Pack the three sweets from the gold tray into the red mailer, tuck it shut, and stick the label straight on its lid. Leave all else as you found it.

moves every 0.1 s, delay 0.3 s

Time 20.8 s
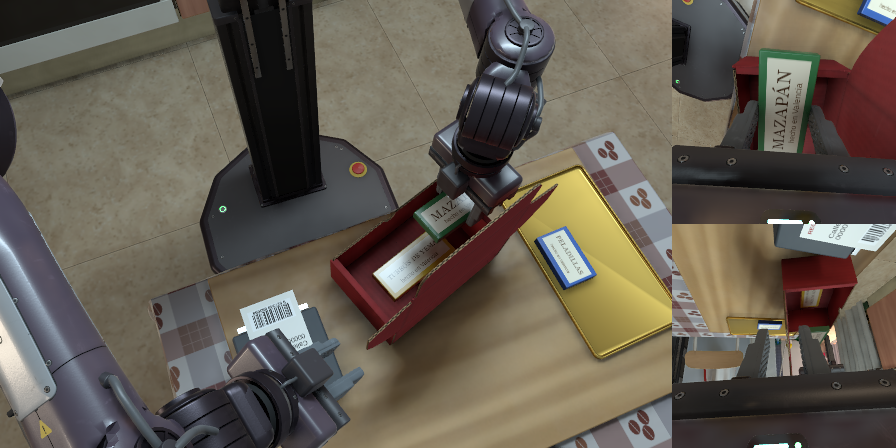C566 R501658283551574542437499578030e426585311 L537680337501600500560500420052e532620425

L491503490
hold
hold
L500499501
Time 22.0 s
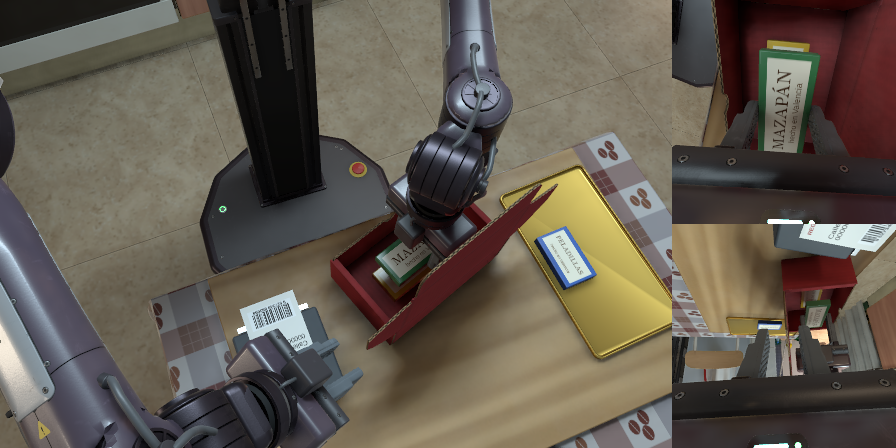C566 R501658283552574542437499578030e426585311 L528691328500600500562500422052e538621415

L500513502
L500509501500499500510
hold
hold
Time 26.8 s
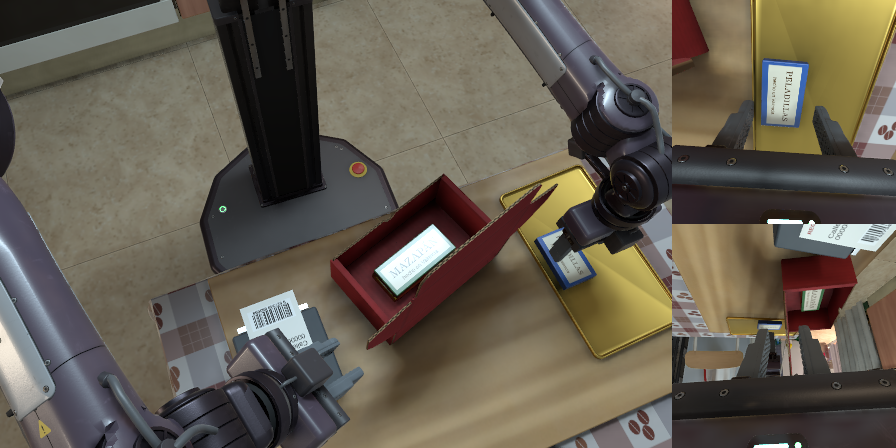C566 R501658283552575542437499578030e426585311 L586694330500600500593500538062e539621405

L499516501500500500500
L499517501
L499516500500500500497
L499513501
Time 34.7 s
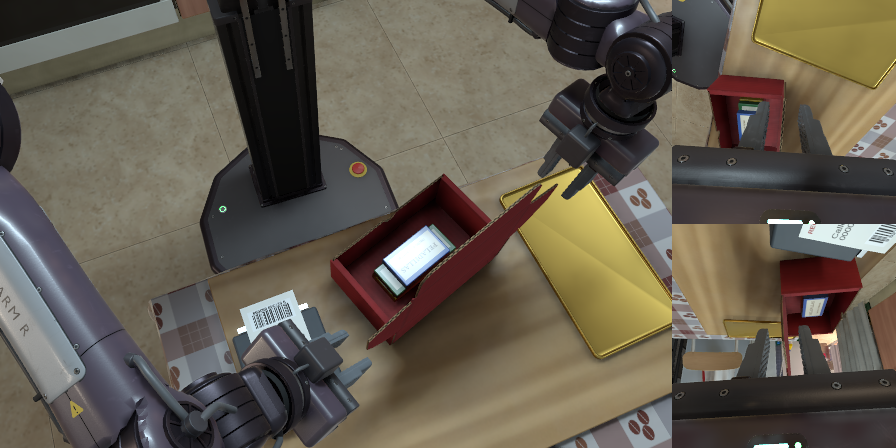C566 R505665287552574542437500578030e426587312 L568663338492599494563500422030e520620415

R508512509 L498517500
R504507506 L499509500
hold
hold
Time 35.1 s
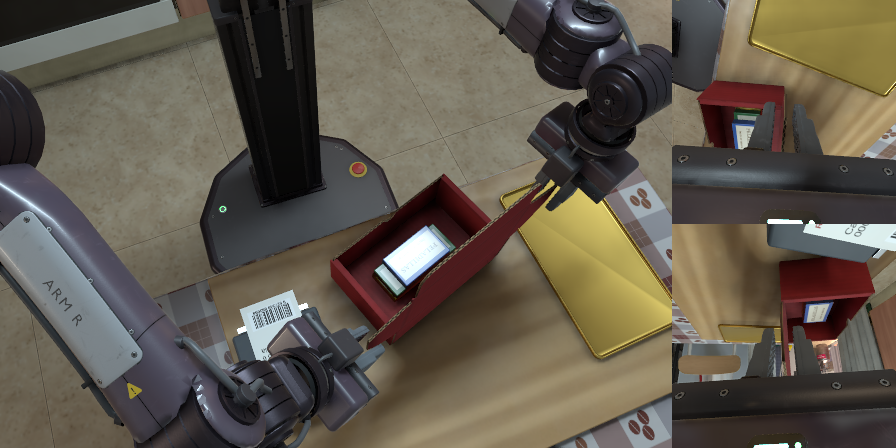C566 R510672291552574542437500578018e431588313 L568672338491599494563501422018e520620416

R499499501500500500493 L499499501500500500493
hold
R500499502500500500496 L500500501500500500496
hold
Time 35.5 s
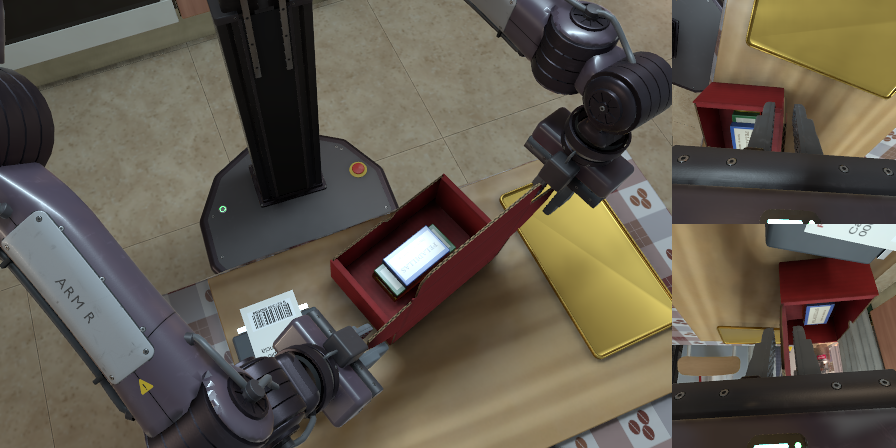C566 R510673291552574542437500578011e431588313 L568673337491599494563501422011e520620416

R499499502500500500497 L500499501499500499497
hold
R499499502500501500500 L499499501500499500500
R498499504500505500500 L498499502500494500500
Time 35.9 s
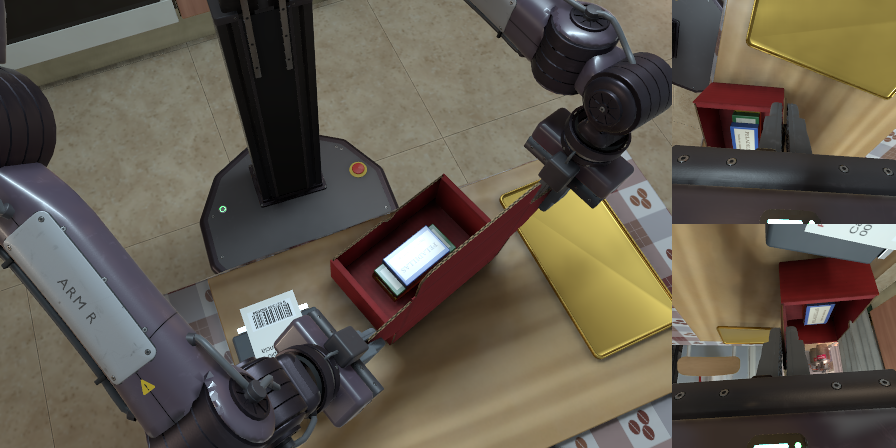C566 R510673291552574542437500578002e431588313 L568673337492599493563500422002e520620416

R496499506500510500500 L496499504500489500500
R495499508500514500504 L494499505500486500504
R496499508500517500500 L493499506500484500500
R496499509500518500500 L493499506500482500500
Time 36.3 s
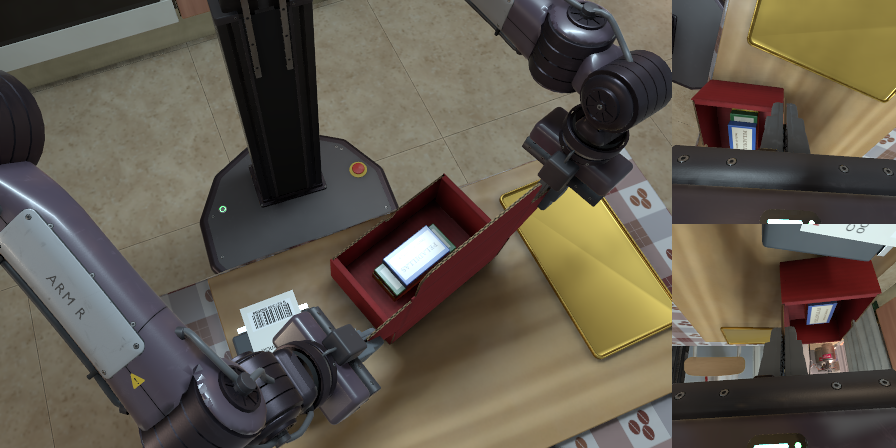C566 R510673292555574538444500583002e424591315 L567673338493599493569500428002e520620418

R497499509500518500500 L493499505500482500500
R498500508500517500500 L493499504500482500500
R499500508500517500500 L493499504500482501500
R499500509500517500500 L493499504500483501500
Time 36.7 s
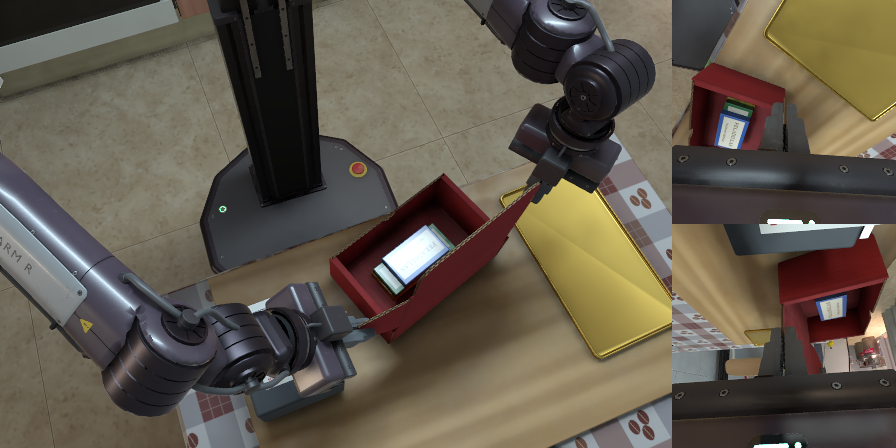C566 R508673295563574521468500595002e408598325 L564673340495599491586500448002e519619422

R500500509500517500500 L492499503500483500500
R500499509500518500500 L492499503500482500500
R501499510500517500500 L492499502500482500500
R501500509500517500500 L492500501500482500500
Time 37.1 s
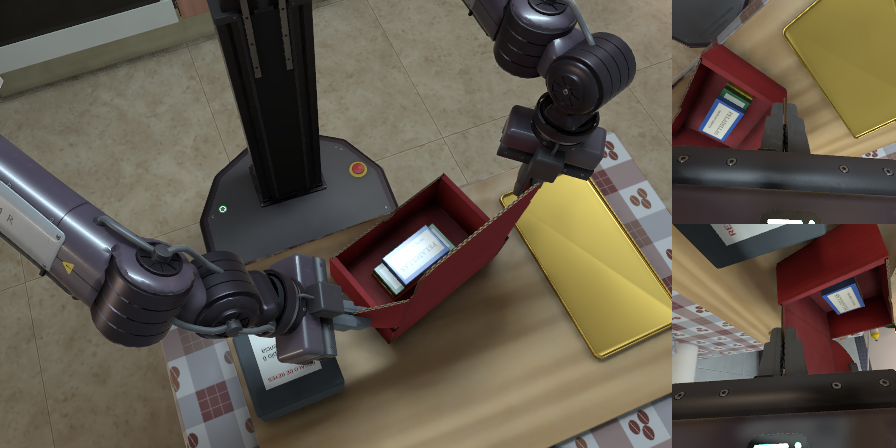C566 R507673298567574504495500600002e399602334 L561673342498599490596500473002e521618427

R502500509500517500500 L492500501500483501500
R503500509500517500500 L492500501500483500500
R503500509500517500500 L492499501500482500500
R504499509500517500500 L492499500500482500500
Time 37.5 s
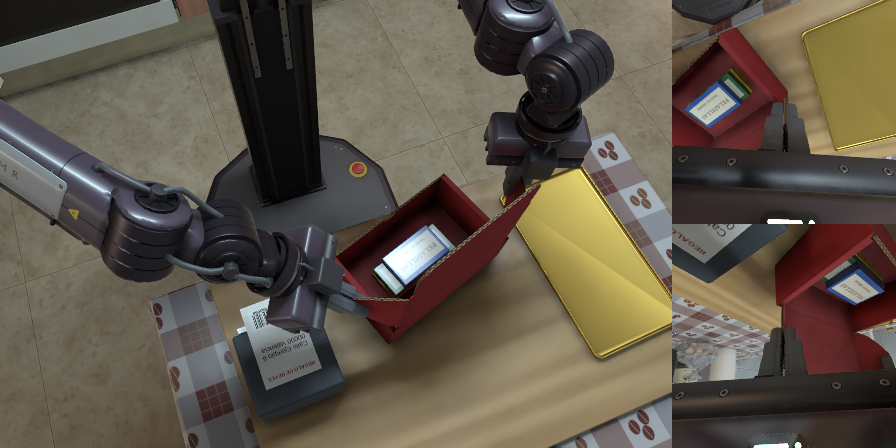C566 R507673302565575485523500597002e394606343 L558673342500599489600500501002e524618431

R504499509499517499500 L492500499500483500500
R504500508499516499500 L492500499499483500500
R505501508498516498500e507507512 L492501499498483499500
R504502509497516496500 L491502499496484498500
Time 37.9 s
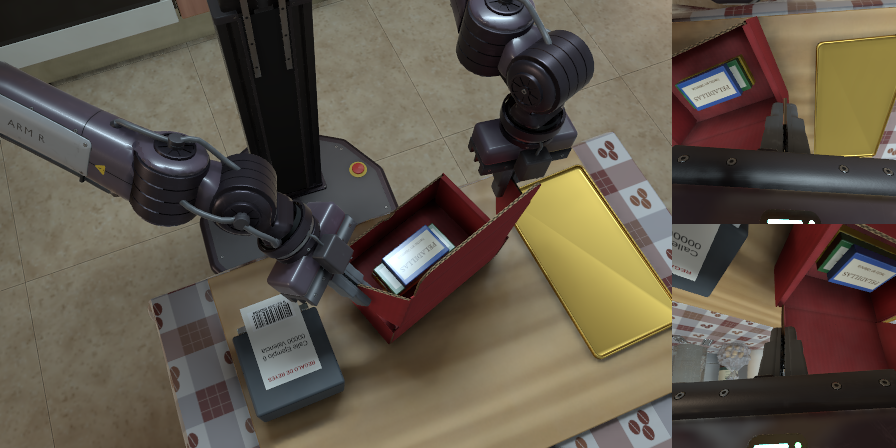C566 R509673305558574467549500587002e394610352 L554673342503599490596500528002e530618433

R503502510495515495500 L491502500494484497500
R502503510494514493500 L491503501493485496500
R502505510493513492500 L491504501491486495500
R501507509491511490500 L492507502489489494500e487496513
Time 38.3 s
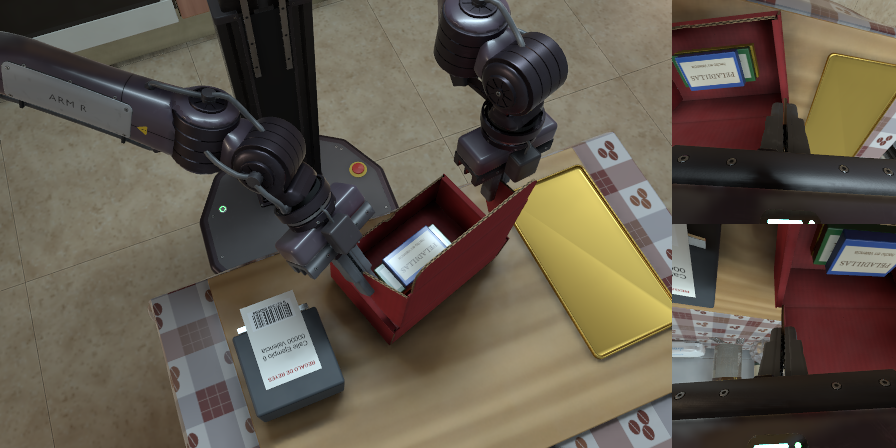C566 R510673309551570450569501572002e398613358 L551674341510599486585499552002e535617435

R499508508489507489500 L493508504487493492500e479493518
R497509507488503489500 L493509505487496491500e481489522
R496510506487501489500 L494510506487499490500
R495511505486499490500 L495511506487501489500
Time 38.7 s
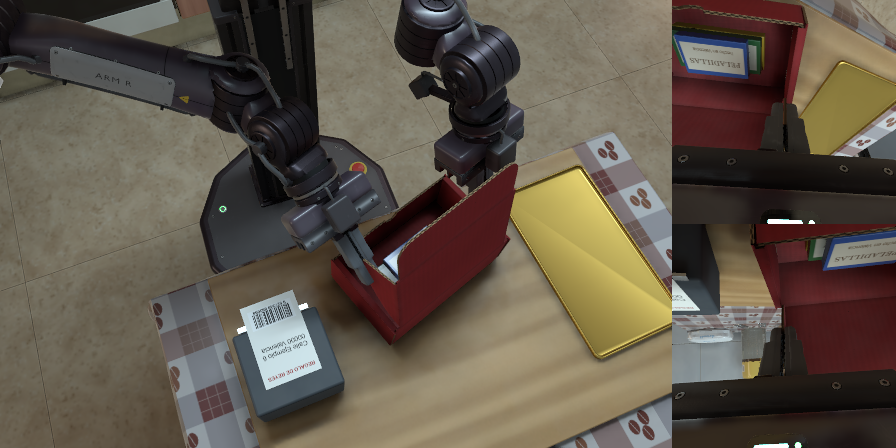C566 R510676312550554433581499559002e403617366 L548677342523593472575501566002e532615441

R496511505486498490500 L497511505488502489500
R497510504488498492500 L497510504490502490500
R497508503490499494500 L498508504492502492500
R498504503494499496500 L498504503496502496500
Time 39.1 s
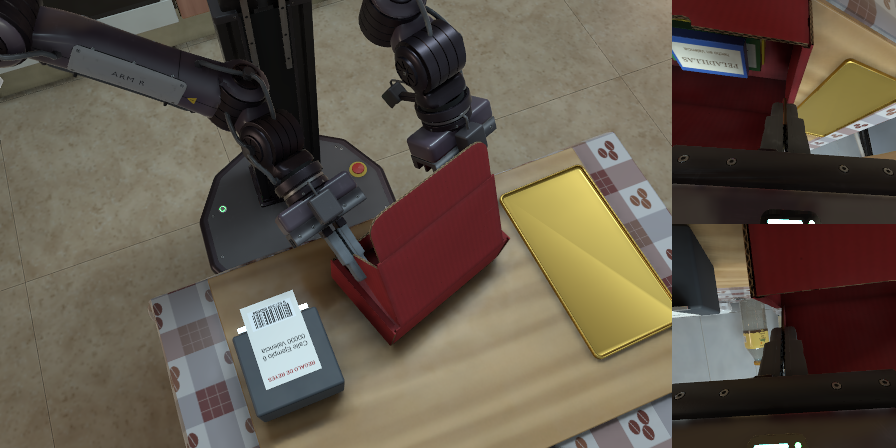C566 R508681314558530424580498560002e407618370 L546681344538580454575502566002e530610450

L499501502499501499500
hold
hold
L499500501500500500518
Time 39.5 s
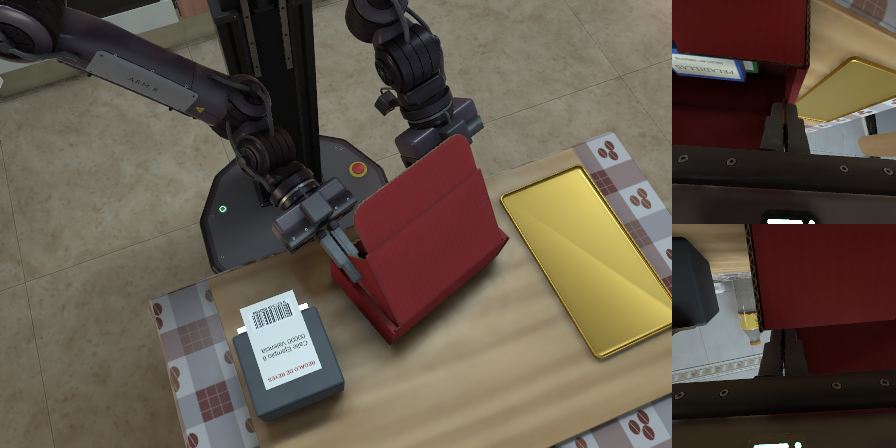C566 R508683315561519423579499562002e411619372 L545683345543573447577501564002e531609452

hold
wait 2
L500499500
hold
L497498504
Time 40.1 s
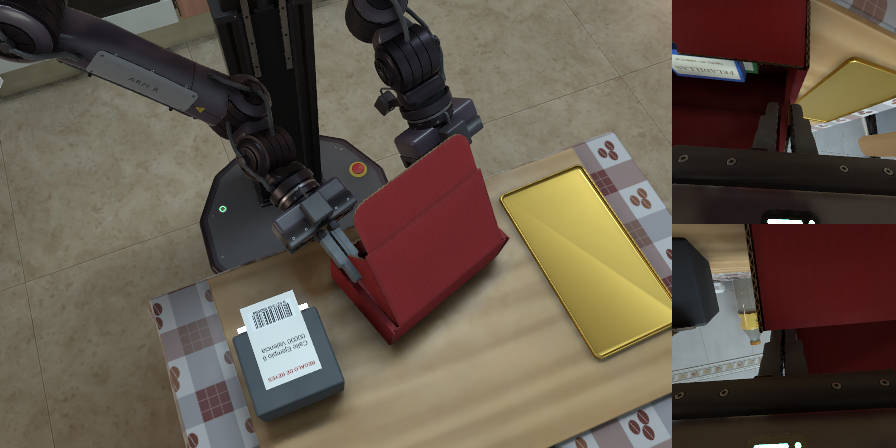C566 R508683315561519423579499562002e411619372 L545684345543573447577501564020e531609452

L491496512
L486491518501501500500
L484486522502504499500
L489483520503508497500
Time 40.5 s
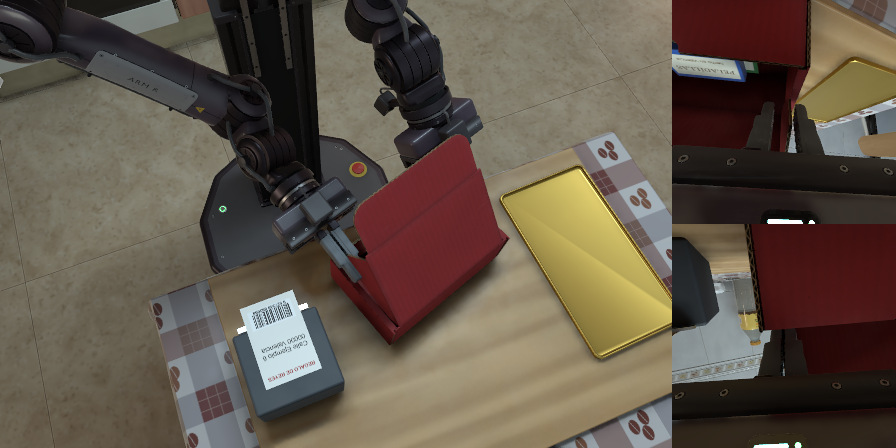C566 R508683315561519423579499562002e411619372 L544683346543573447577501564020e530608453

L500481513506511496500
L509481506508514496500
L516482502508515496500
L519484500508515495500
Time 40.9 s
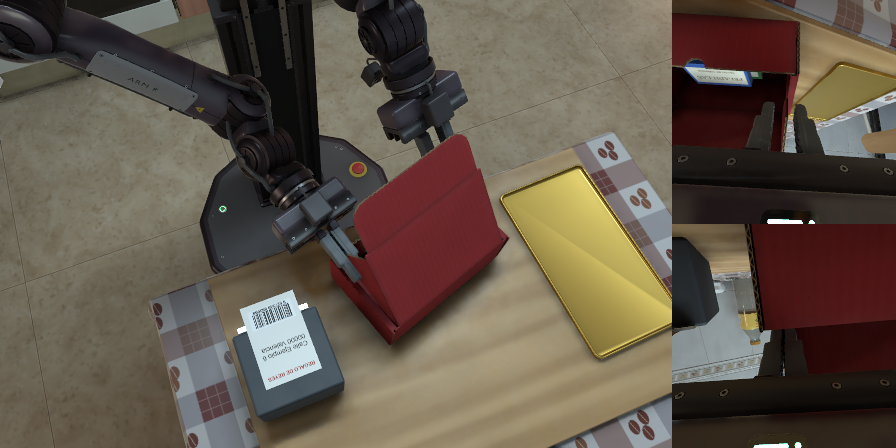C566 R508683315561519423579499562002e411619372 L539677354540574447582496557020e533602460

L520484499508515495500
L515487499506511497500e518493504
Le492496506
L500498501500501499500e472498507
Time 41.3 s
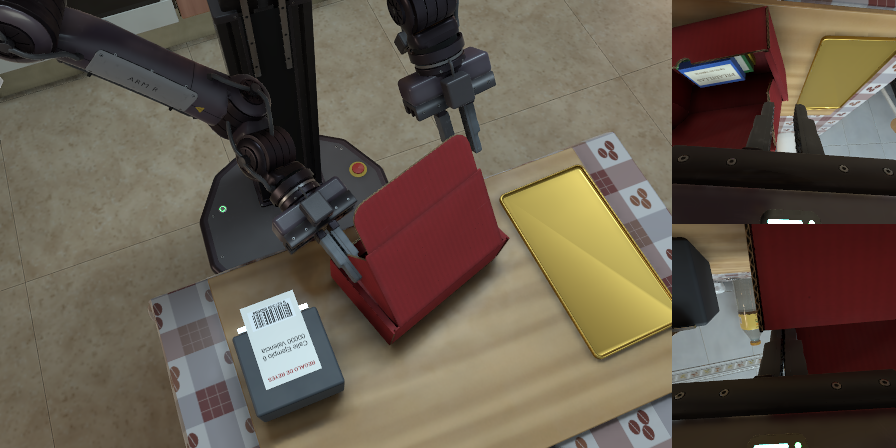C566 R508683315561519423579499562002e411619372 L546669355533579448592484535020e546598463

Le466498506
Le465497504
Le465497502
Le465496500
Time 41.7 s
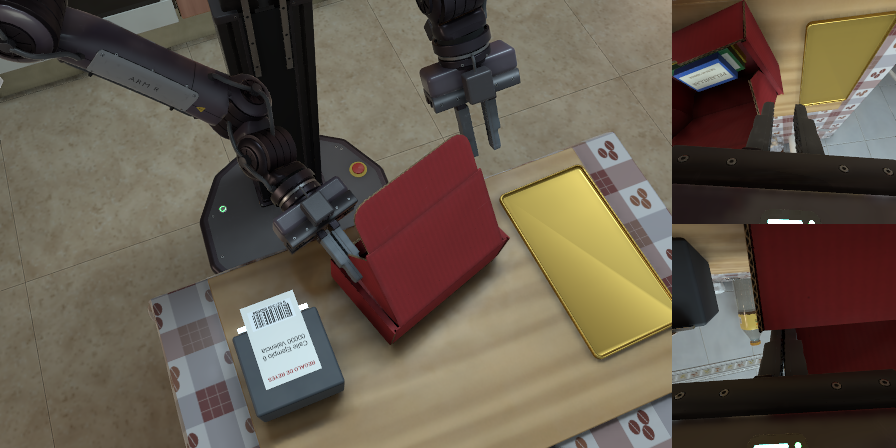C566 R508683315561519423579499562002e411620372 L549667354531580449594481528020e537597466

L504496500502503499537
L512490498505509497500
L517485496507514496500
L517484494508515496500
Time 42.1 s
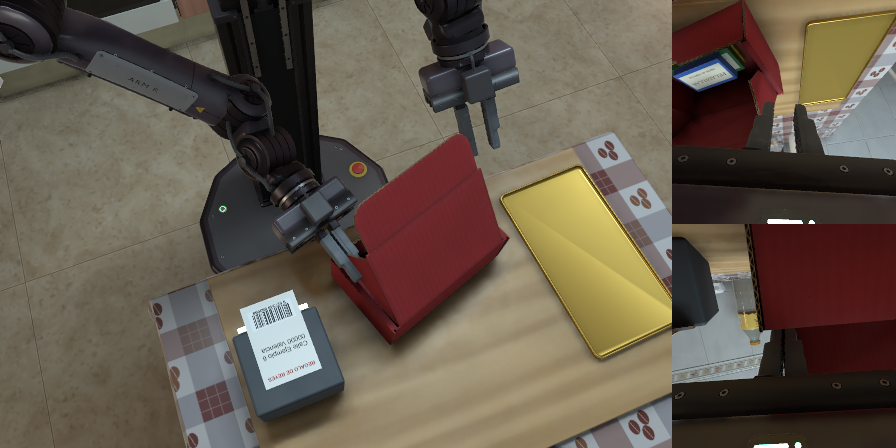C566 R508683315561519423579499562002e411620372 L549667355531580449594481527020e525596466

L513484491508515495500
L508484488508515495500
L503484485508515495500
L498485483508514495500
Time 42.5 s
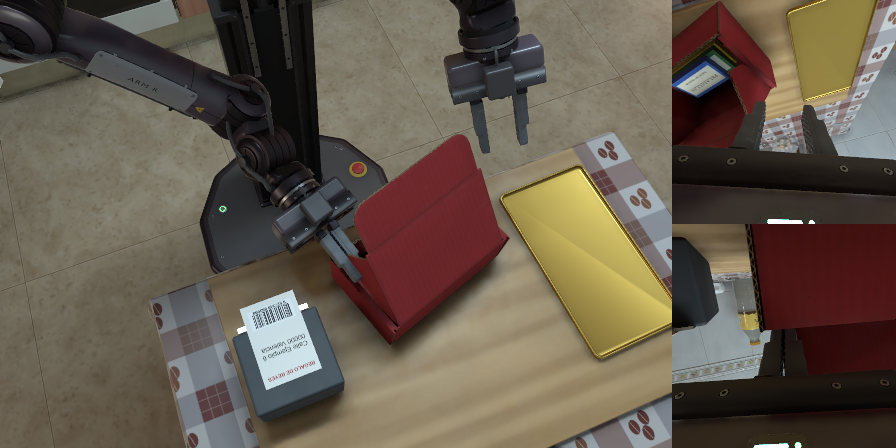C566 R508683315561519423579499562002e411620372 L556660352526584452596473505052e536598465

L492487481508514496500
L486489480508515496500
L481491480507515495500
L478492481508515495500
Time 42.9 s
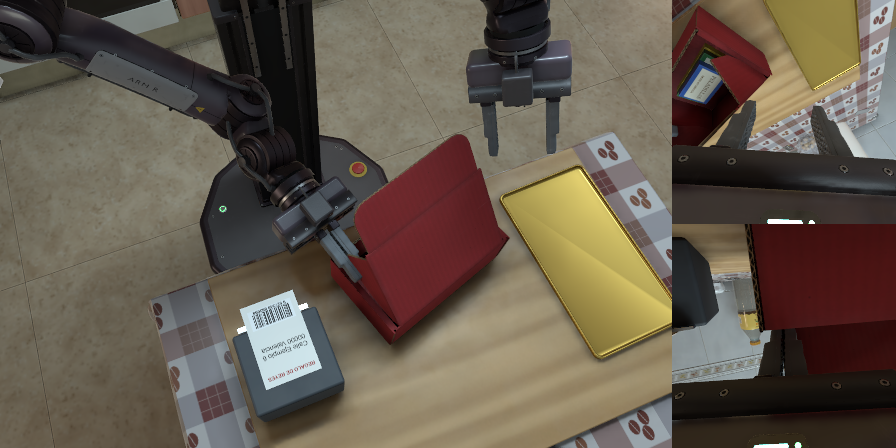C566 R508683315561519423579499562002e411620372 L557654345522588457592467479057e547604456

L475493482508514495500
L471494482508514495500
L470495483508515495500
L467495484508515495500
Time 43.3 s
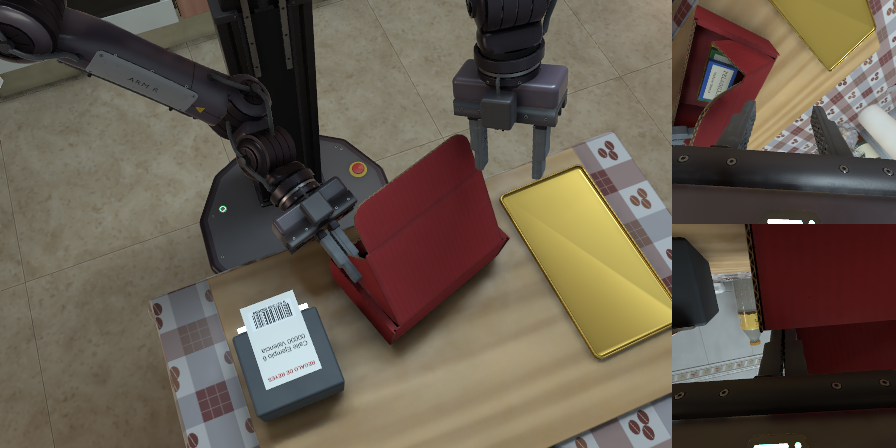C566 R508683315561519423579499562002e411620372 L549650336520591463582464455057e566608438

L469496488507513495500
L474497491506510496500
L483498495504507498500
L492499499
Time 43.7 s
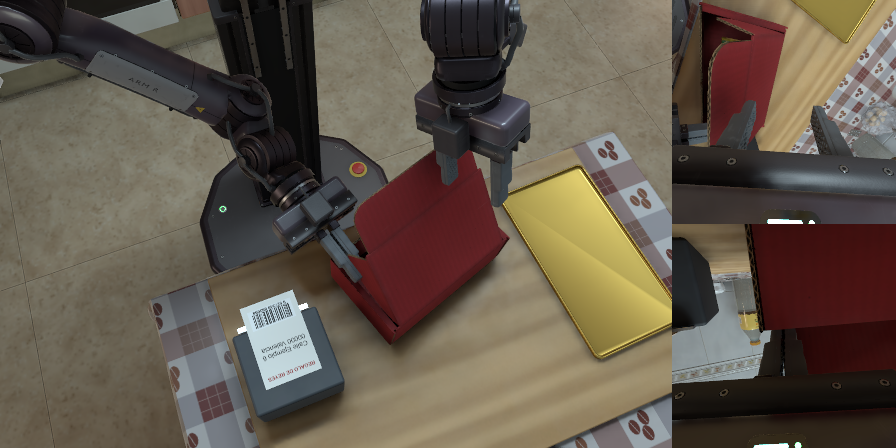C566 R508683315561519423579499562002e411620372 L536648328521593471566464434057e569612419

hold
hold
L500499501500500500500
hold
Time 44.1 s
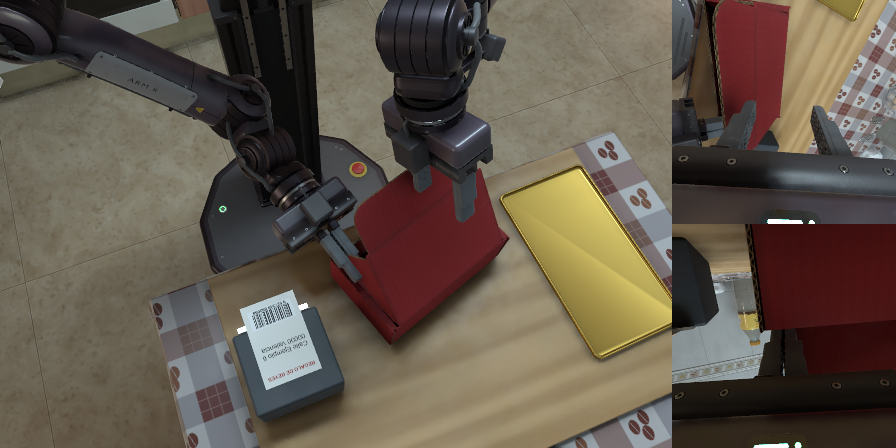C566 R508683315561519423579499562002e411620372 L530648326521594473559466427057e567614414

hold
L494506506
L490513512
L490518513500501500500
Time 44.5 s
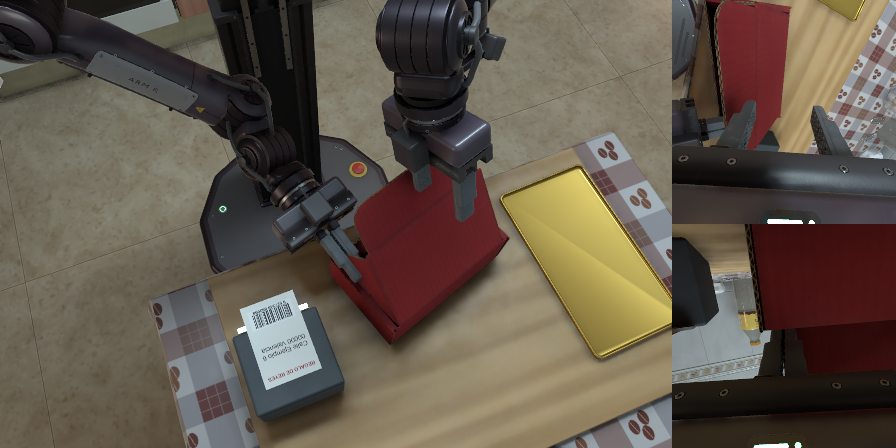C566 R508683315561519423579499562002e411620372 L530648326521594473559466427057e567614414

L490523512
L493528510
L496530506
L500530501501500501500
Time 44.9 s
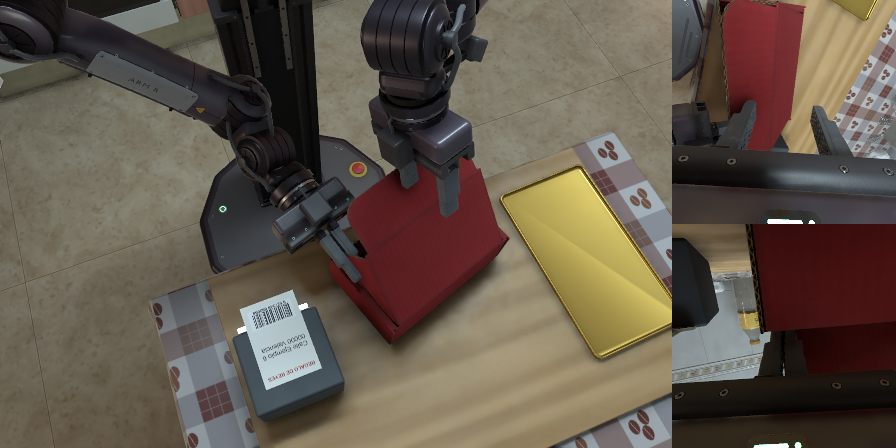C566 R508684315561518423579499562002e411620372 L526655331521594473559466426057e570612416

L502528497503500502500
L504523493507500505500
L507519491510500508500
L506514494512500510500
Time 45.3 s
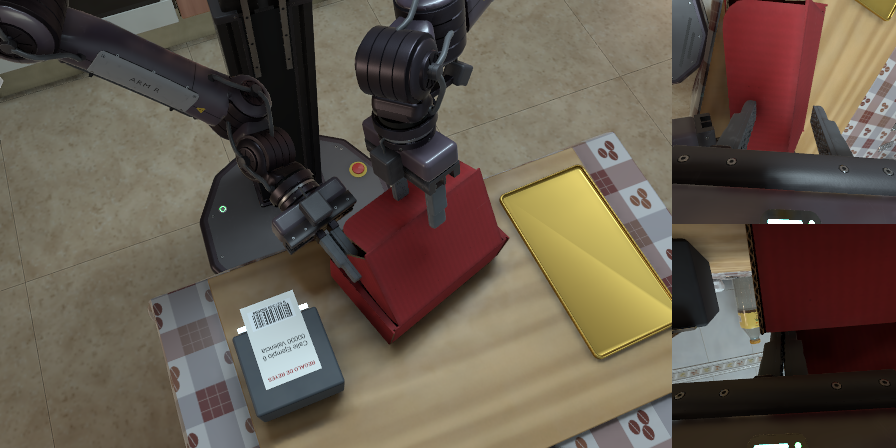C566 R508684315561519423579499562002e411620372 L526667331519595475559469426057e567613418

L503509499514500511500
L502505500513500510500
R500500501500500500516 L501504500510500508500
L501502500505500504500
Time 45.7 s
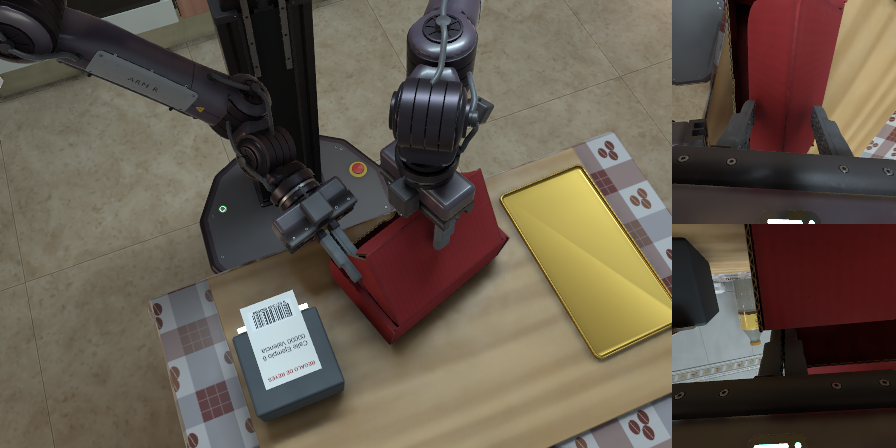C566 R508683315561520423579499562002e411620372 L527673328505600494562492422057e541620421

hold
L500502502500500500497
R499499502 L500502502500500500496
R493498509 L500501502500500500509
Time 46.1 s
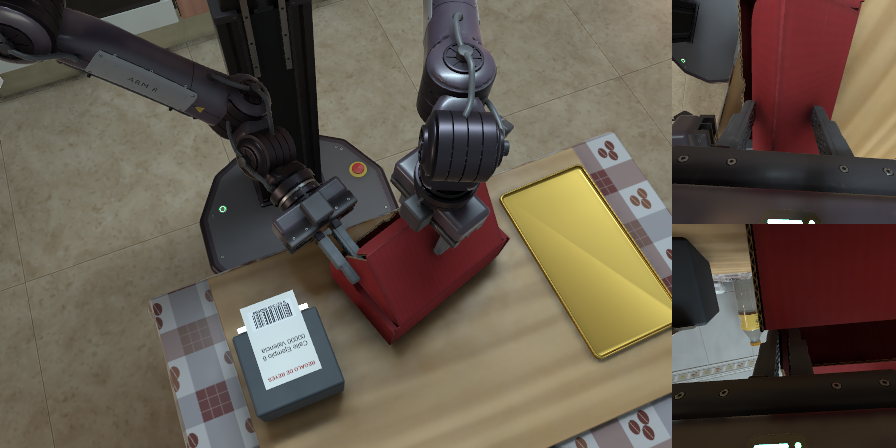C566 R508683315561520423579499562018e411620372 L528673328498600503562504422057e533621417

R486496517e488497503
R478494528e480495507
R473493534500500499506e477493513 L500502502500500500500
R476494526501501495500e483494513 L499504504497500498500
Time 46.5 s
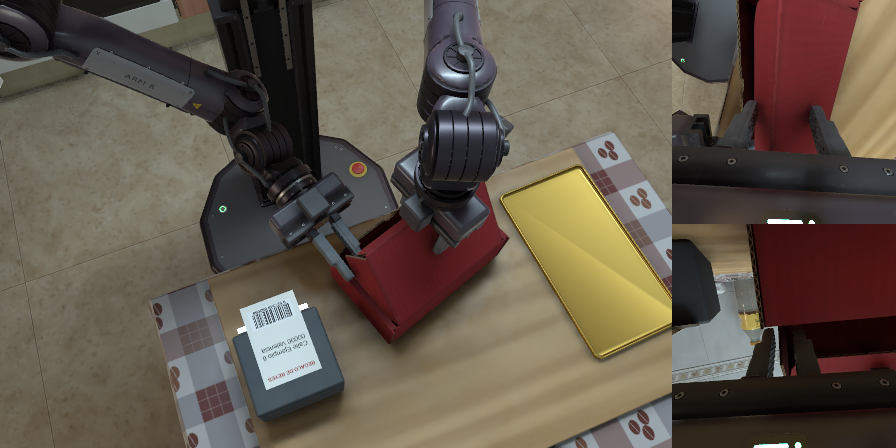C566 R505683319561520423579499562018e408619373 L528674328498600503562504422054e533621417

R483496512504503490500e492497510 L498507504493500495500
R489499502506504487500 L497509505490500492500
R492501497507504485500 L497510505489500491500
R492500494507504484500 L496511505489500491500
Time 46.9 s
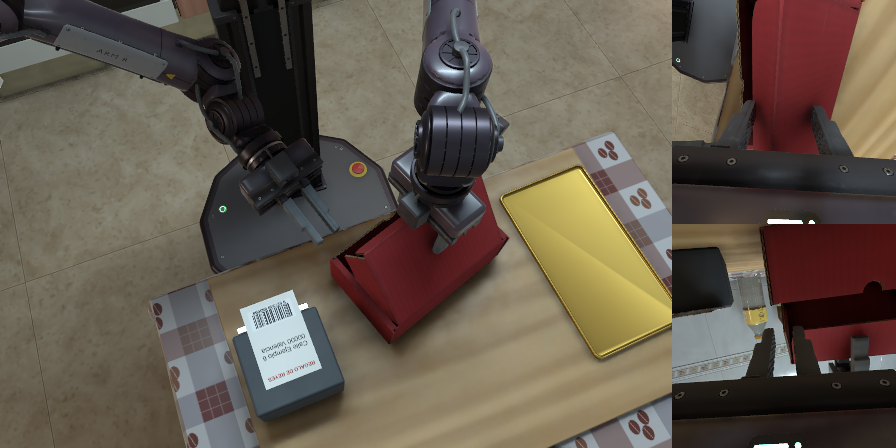C566 R495680329561517422580491560018e400616378 L527675329501600498562497422057e537621420

R491500494507505484500 L496511504489500491500
R491501494507505484500 L496511504489500491500
R492501495508504484500 L496512504489500492500
R491501494508504484500 L497512504492501494500e526489477
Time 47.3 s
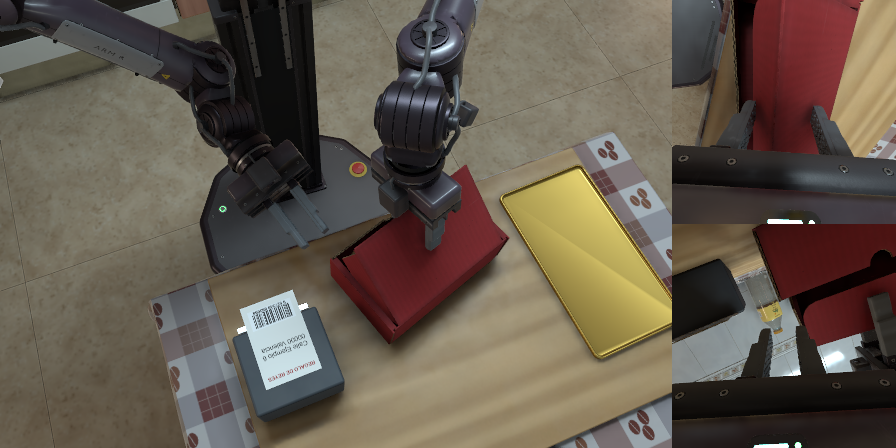C566 R491681327559512420578466552024e401616381 L525679331516597481561475424057e558617421

R490502493507505484500 L497511504496501497500
R490503494507505484500 L496509504504500503500
R491503494507504484500 L496507504510500508500
R491503493507504484500 L497507504513501511500
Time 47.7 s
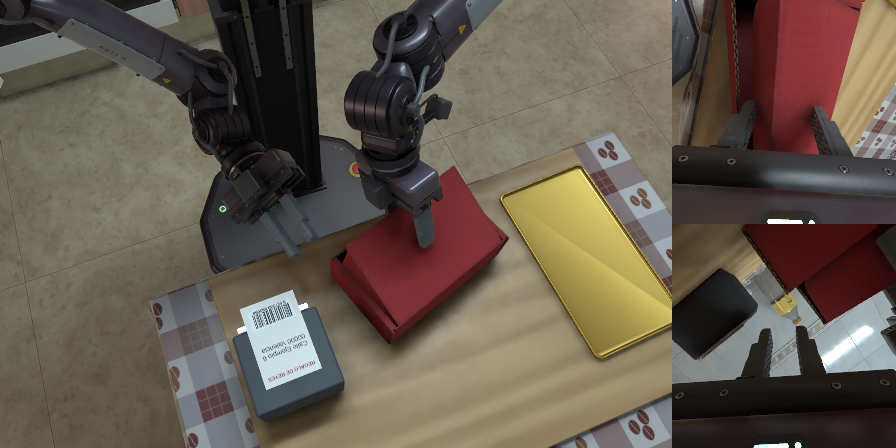C566 R487682324555507417570441542024e403617385 L524684332525592469557460428057e572611410

R490503493507505484500 L498507504514501511500
R490503493507505484500e511502504 L499508504514500511500
R491504492507504484500 L499509503514500511500
R492504492507504484500 L500510503512500509500
